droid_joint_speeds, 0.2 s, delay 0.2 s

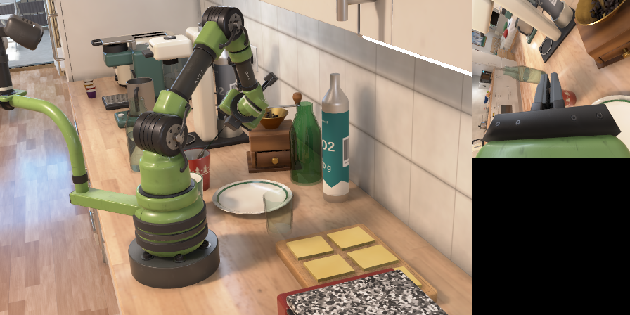R joints 11 45 117 -49 -67 80, 389 65 185, 62 67 -41, 34 -70 -63, 3. Camera -893 -658 653, 81 46 -37, 47 -88 -7

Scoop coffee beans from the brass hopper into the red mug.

[-0.14, -0.03, 0.28, 0.55, -0.36, 0.18, 1.00]
